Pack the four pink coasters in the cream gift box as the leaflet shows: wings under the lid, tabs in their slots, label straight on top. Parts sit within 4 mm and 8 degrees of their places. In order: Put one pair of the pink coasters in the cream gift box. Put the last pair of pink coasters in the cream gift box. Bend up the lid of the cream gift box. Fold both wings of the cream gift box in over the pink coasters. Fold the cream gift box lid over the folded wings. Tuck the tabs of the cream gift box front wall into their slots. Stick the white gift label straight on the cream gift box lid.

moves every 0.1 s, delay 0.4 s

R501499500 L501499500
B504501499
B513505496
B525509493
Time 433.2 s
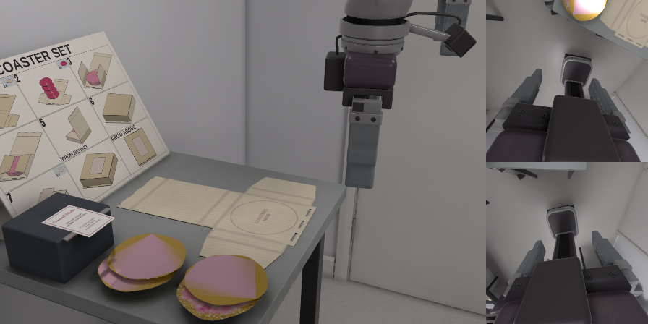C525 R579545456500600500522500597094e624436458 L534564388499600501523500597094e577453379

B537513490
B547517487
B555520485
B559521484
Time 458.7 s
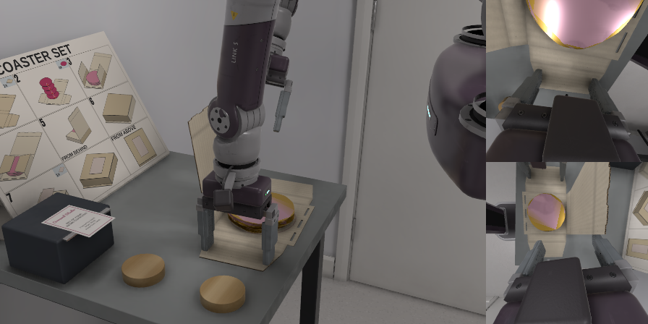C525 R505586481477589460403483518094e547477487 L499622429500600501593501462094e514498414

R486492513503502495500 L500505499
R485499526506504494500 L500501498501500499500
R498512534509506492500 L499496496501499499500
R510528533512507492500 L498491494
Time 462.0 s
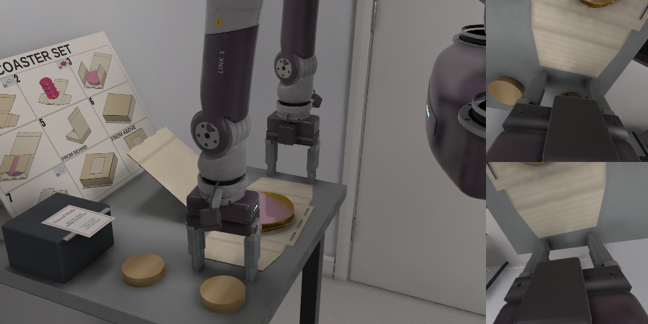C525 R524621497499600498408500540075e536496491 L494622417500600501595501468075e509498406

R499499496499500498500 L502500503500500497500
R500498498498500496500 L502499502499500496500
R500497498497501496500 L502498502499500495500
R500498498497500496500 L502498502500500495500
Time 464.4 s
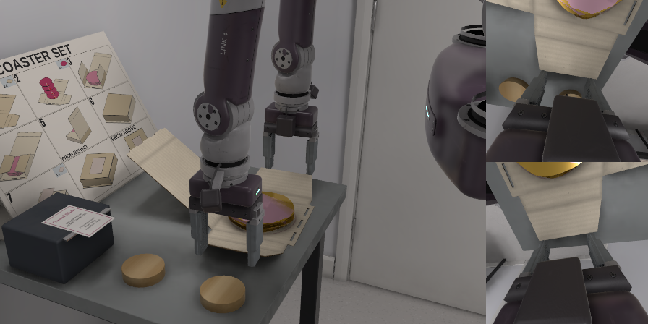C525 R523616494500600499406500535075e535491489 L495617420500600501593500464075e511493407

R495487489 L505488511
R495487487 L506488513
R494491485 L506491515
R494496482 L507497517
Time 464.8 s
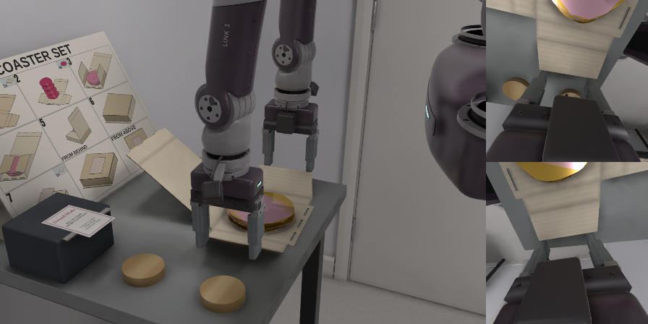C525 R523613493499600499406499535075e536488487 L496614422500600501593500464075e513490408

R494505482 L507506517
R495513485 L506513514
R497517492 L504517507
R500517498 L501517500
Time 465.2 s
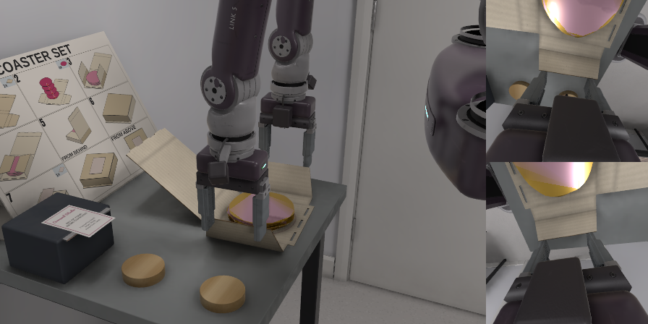C525 R520609488499600499406499535075e535484482 L498610427500600501593500464075e516487410

R502516504 L499516495
R505515507 L499516491
R503511505 L499512494
R501507501 L500508498
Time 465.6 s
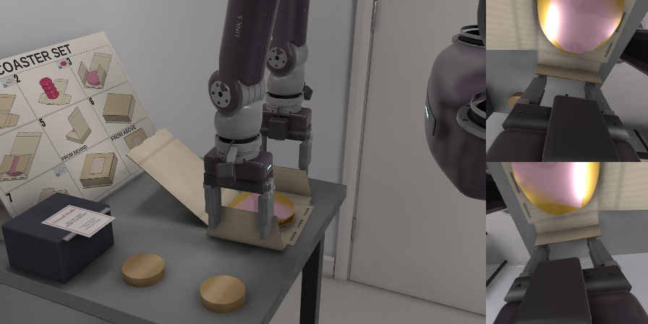C525 R518614482499600499406500535075e532489478 L500614433501600501593500464075e517492415

R501504499
hold
hold
L501500499
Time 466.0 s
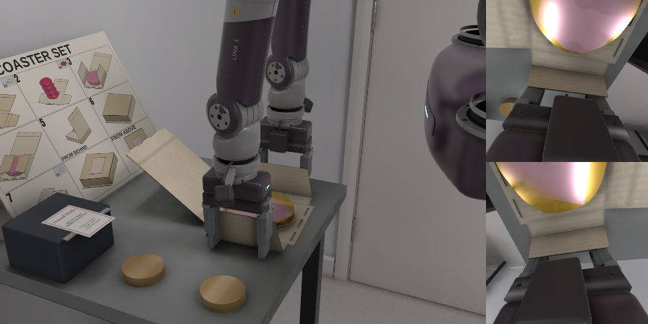C525 R519620484499600498406500535075e532495480 L499621431501600502593500464075e515498414

hold
R501499498 L502500500
R500499497 L502500502500500500500
R500499496 L503500503
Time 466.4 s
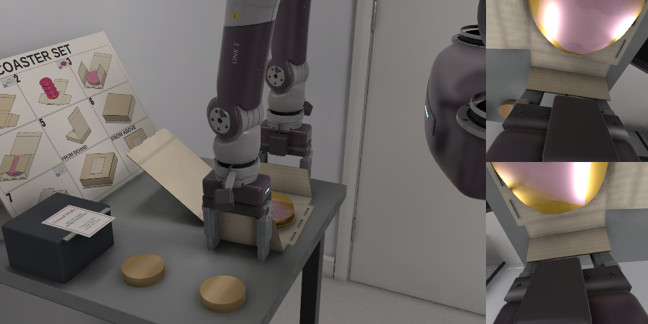C525 R519621484499600498406500535075e532496480 L499622431501600502593500464075e515498415

R500499496 L503500503500500501500
R500497497 L502498503
R500494498 L502495502500500500500
R500492498 L502492502
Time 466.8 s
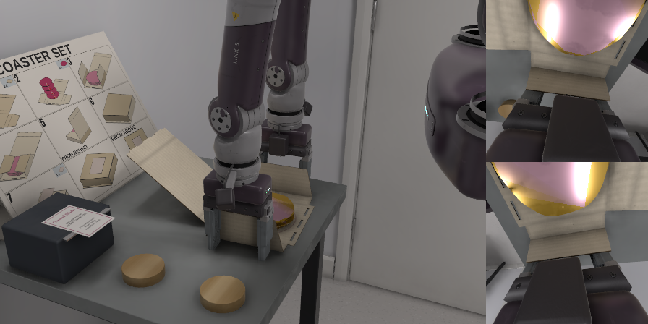C525 R519621484499600499406499535075e532496480 L499622431500600502593500464075e515498415

R499492497 L502491502
R499491495 L502491504
R498490492 L503490507
R497493490 L504493509
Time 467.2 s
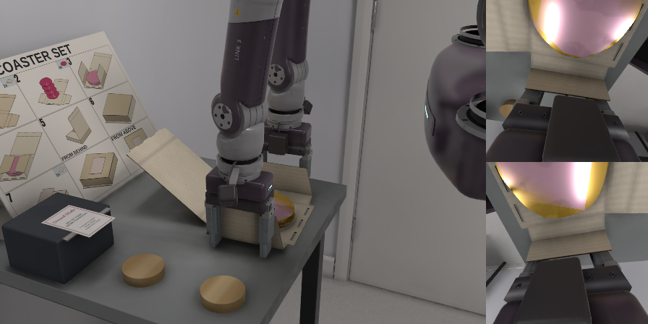C525 R519620483499600499406500535075e532495479 L500621432500600501593501464075e516498416

R496496488 L505496510
R496498487500499500500 L505498511
R496499488 L505499511
L503500507
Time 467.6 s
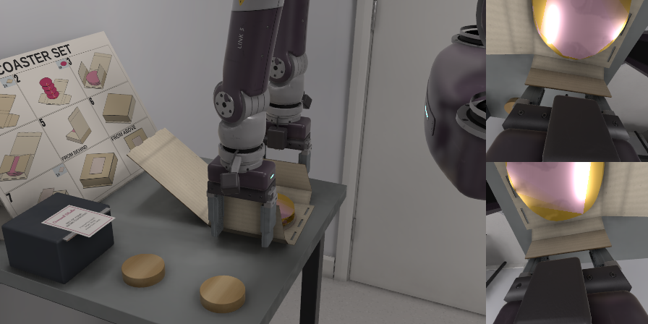C525 R518616481499600499406499535075e532491477 L501617435500600501593501464075e517495416

R499498497 L502499502
R500494498 L502494501
R499490496 L502490503
R497492490 L504492508
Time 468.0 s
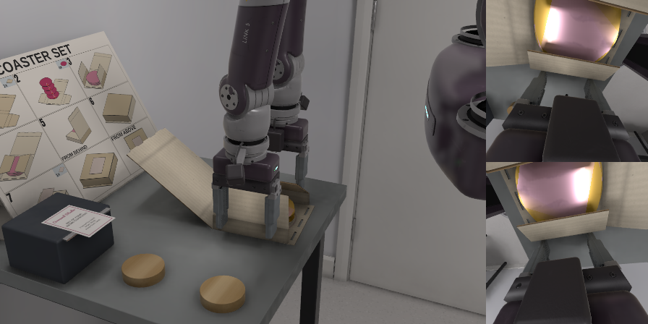C525 R516616476499600499406499534075e530490473 L502617439500600501593501464075e520494419

R495496485 L505498513
R497499489 L504504509
L502507503
hold
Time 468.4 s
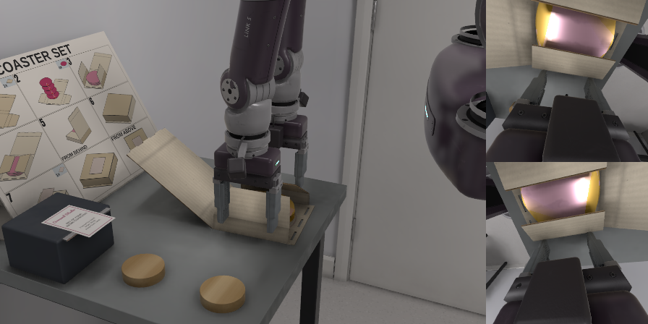C525 R515613475499600499406499534075e530489472 L503614440500600501593501464075e521493419

hold
hold
hold
hold
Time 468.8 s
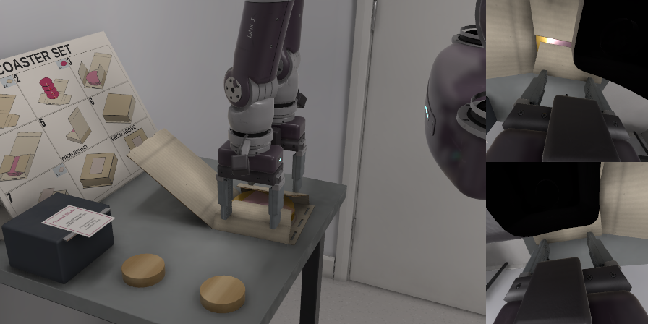C525 R514613472499600499406499534075e529488469 L504616444500600502593501464075e522494421

R492500502500500500460
R484500505500500500460
R481500507500500499460
R481500507500500499465
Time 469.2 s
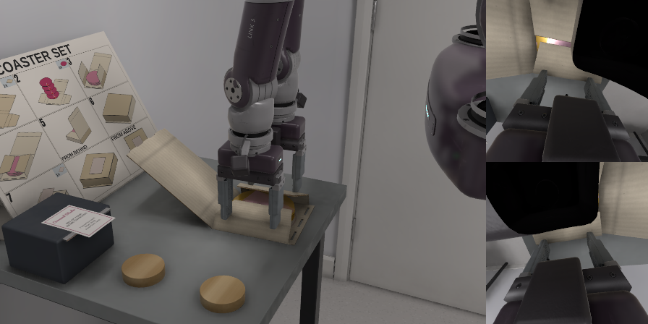C525 R514613472499600499406499534075e529488469 L504616444500600502593501464075e522495421

R481500507
R482500506 L501501498
R489503505 L502497499
R497506504 L503493500500498499500
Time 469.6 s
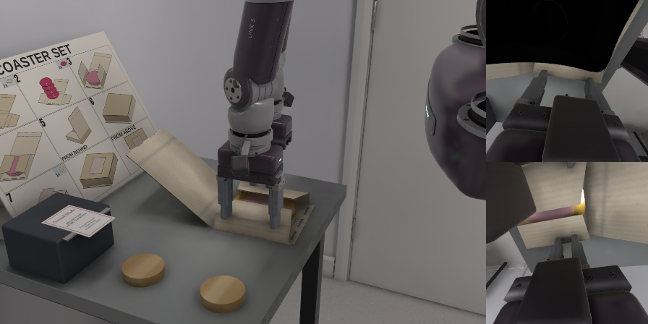C525 R508613474500600499406500534005e528489470 L504616444500600502593501464075e522495421

L509492504502485498500
R501503501 L515495507503470496500
L517497508504463495500
L517498509505462495500
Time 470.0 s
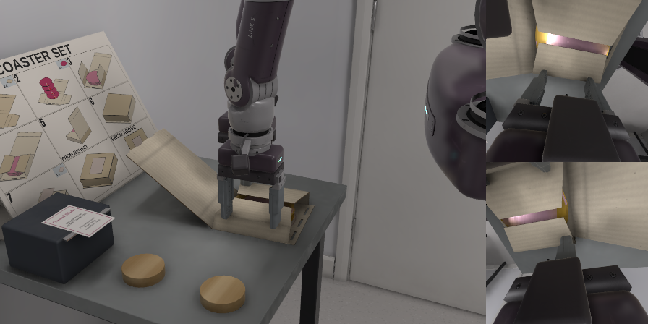C525 R502614477501600498406501534000e527492472 L504615444500600502593500464075e522494421

L516498509505462496500
L515497509506462498500
L511497509507463502500
L508498509508463506500
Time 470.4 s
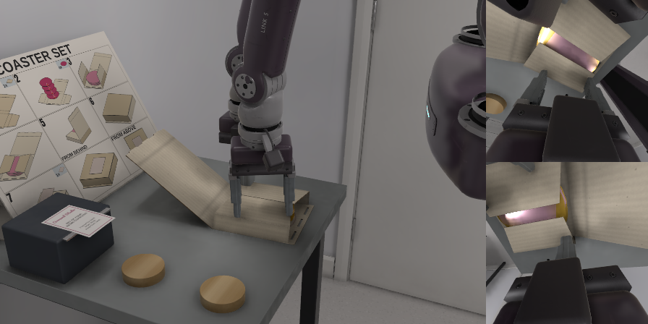C525 R502614477500600499406501534000e527493472 L510613447504600507600496506075e524492421

L506499509508463508500
L505499507507464509500
L505500507504468510500
R500501499 L504501506501474510500
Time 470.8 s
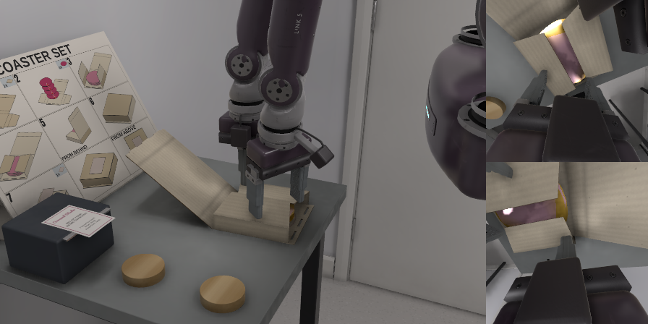C525 R502614477500600499406501534000e527493472 L515612451496598517582493557075e529490421

R497489498 L503501503499484506500
R490475497500500501500
R472468498501500505500 L501499500
R453468501503500508500
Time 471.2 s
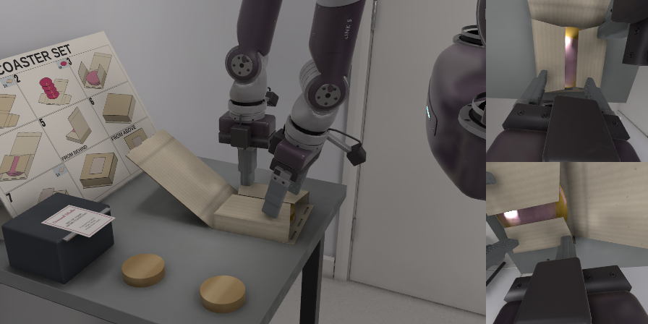C525 R502614477500600499406500534000e527493472 L517612454474595517545496589075e541492421

R442469504504500510500
R439471506504500510500
R438471507503500510500
R440473508503500510500
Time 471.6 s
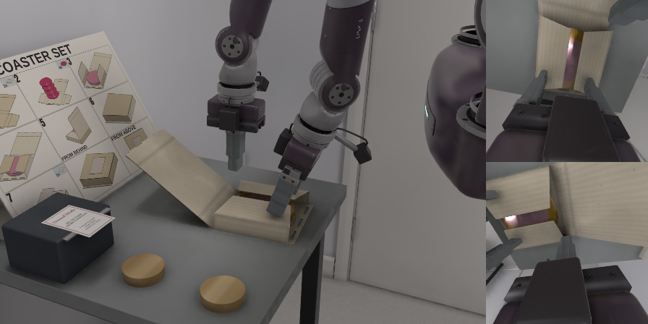C525 R493604477495600500406496534000e528487471 L518613454469594514536498593075e544493425

R444481511503500508500
R450492513
R467510511
R485525506
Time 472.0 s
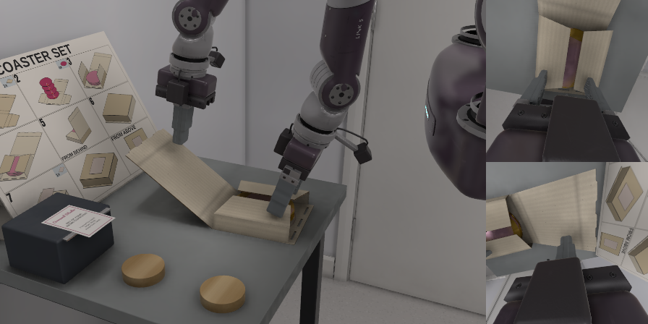C525 R468592480482598505408481534000e527487468 L518613454469594514537498593075e544493425

R493532503
R494531502
R497520501500500501500
R500508500
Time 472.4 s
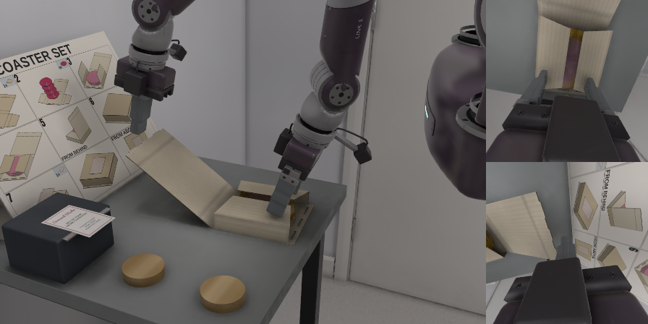C525 R450592485478597507409477534000e522499470 L518613454469594514537498593075e544493425

hold
hold
hold
hold
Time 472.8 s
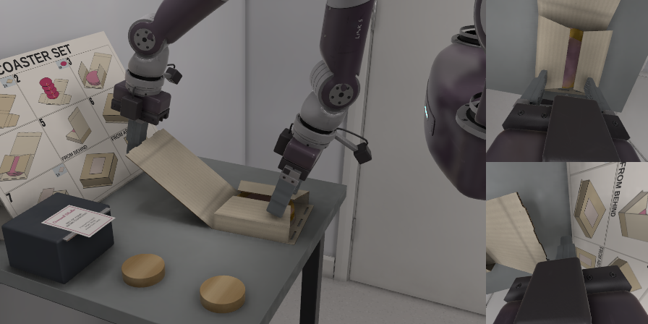C525 R447602486477597507409476534000e520512470 L518613454469594514537498593075e545493425

R506501496 L500499497499499501500
R511501492 L500499495499498502500
R515495490500501499500 L501500496499498501500
R518488490499501497500 L501500497
R521483491498500496500
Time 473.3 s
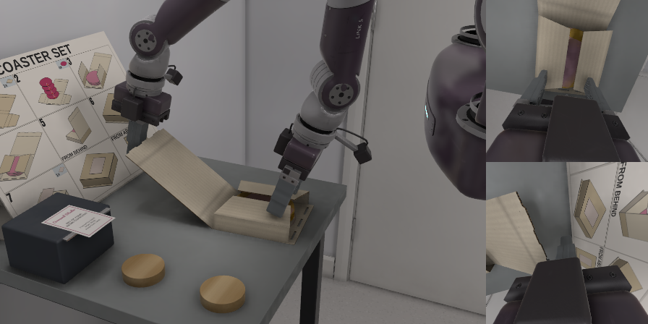C525 R448602486477597507409476534000e520512470 L518613455469594514537498593075e544493425

R524482491498500494500
R528481489498500493500
R530480488497500492500
R533480487497500492500
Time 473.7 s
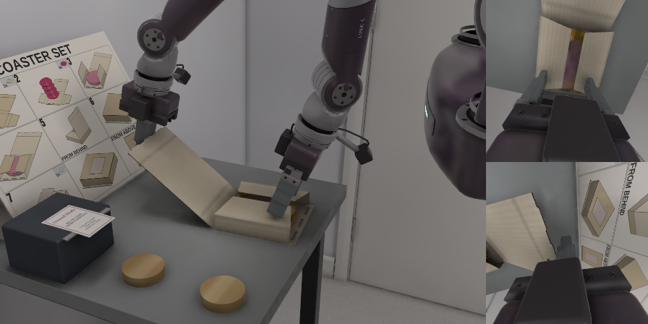C525 R453600483478597507409477535000e521505469 L518613453468594512535500594075e545493426

R536482487497500492500
R538484486497500492500
R539486485498500493500
R540489484499500495500
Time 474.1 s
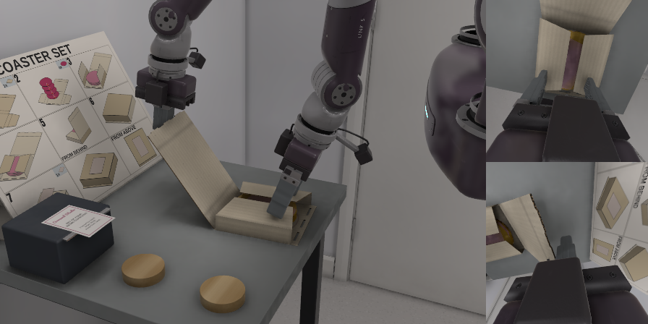C525 R464593479487599503407487535000e525492468 L518613453468594512535500594075e545493426

R537492485499500497500
R524495490
hold
R501499499
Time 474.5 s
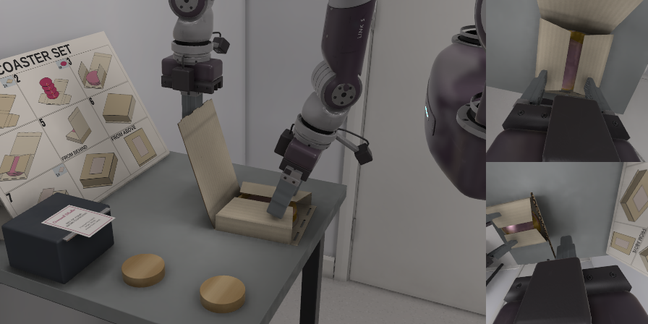C525 R477587474496600500406496535000e530480466 L518613453468594512535500594075e545493426

hold
hold
R502503497500500500540
R502506495500499500540
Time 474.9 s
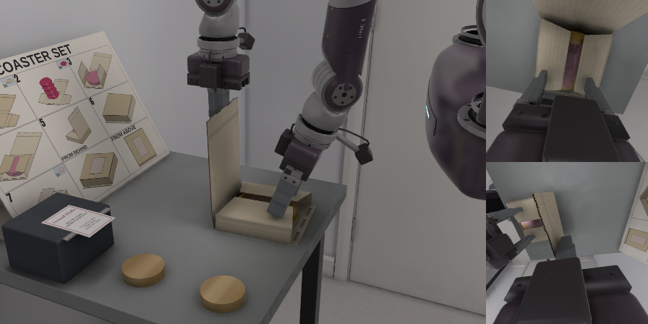C525 R490584469499600499406499535000e534474464 L518612453467594512535500594075e545493426

R502508494500499500540
R502507494500500500528
R503508494
R503509494 L502499499500500501500
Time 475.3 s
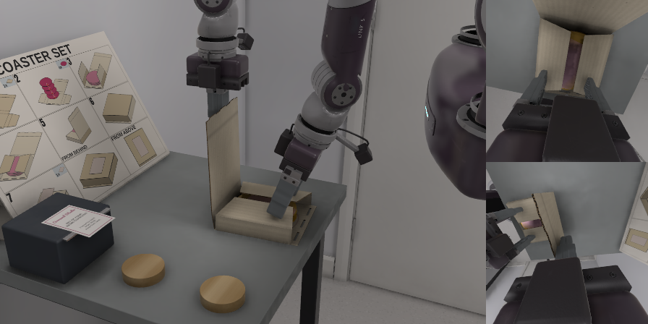C525 R490585469499600499406500535013e534474464 L518613453468594512535500594075e545493426

R505511494 L504499497
R508513494 L508499496501500502500
R512514494 L512500494501500503500
R515513494 L516501493501500503500
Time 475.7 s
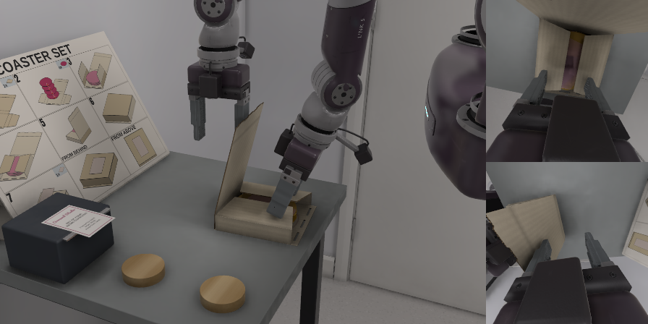C525 R490589467500600499406500535068e532477463 L518613453468594512535500594075e545493426

R518511494 L521501491
R518511493 L526500490499500499500
R518512493499500498500 L532494488497500494500
R516515494499500497500 L536486487496500488500
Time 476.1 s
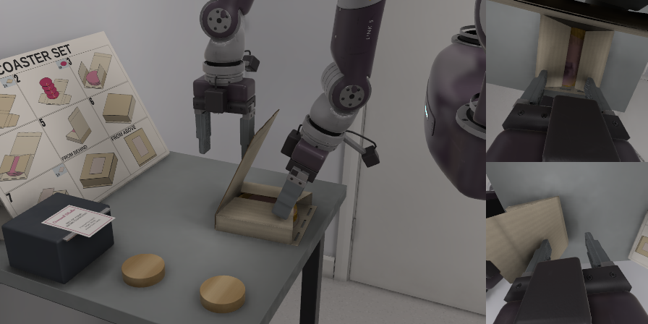C525 R493594465500600499406500535068e531479462 L520612452465593513535500594075e548493425

R515519495499499497500 L530482489495500485500
R513522495499499497500 L520482493495500486500
R510521496499500498500 L508488496496499490500
R507518497 L500495499498499494500
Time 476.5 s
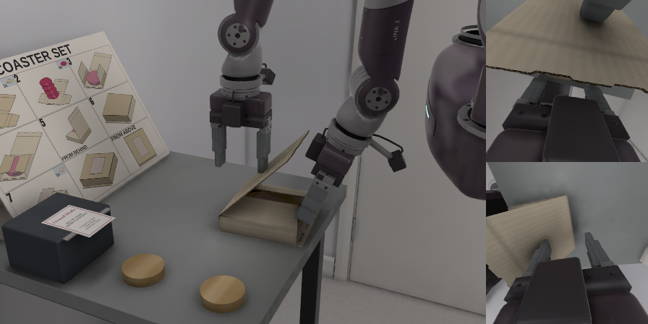C525 R500600462501600498406501535068e531481461 L531612448466593512535501594075e555491424

R505510498500500500500 L498499500499500497500
hold
R502499499
hold
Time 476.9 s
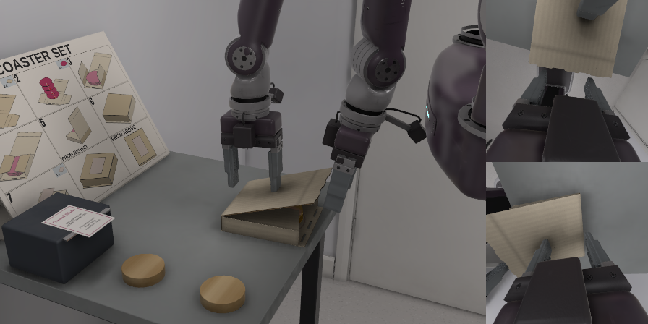C525 R505609460505600496406506534068e528487460 L540605445483598506534501594075e553481427

hold
L500500499
hold
hold
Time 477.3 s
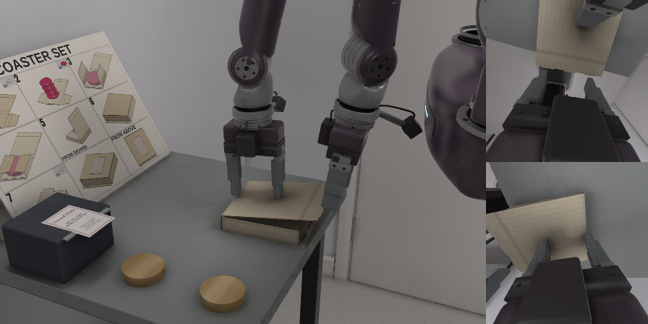C525 R506611460505600496406506534068e528489460 L539605445486599505534500594075e551480428

R505501497 L499503502500500499500e497503502
R508503495500501499500 L498507505500501498500e494508504
R506505496500501497500 L498509504e494510505
R503506498499500497500e497505499 L499511501e497511502
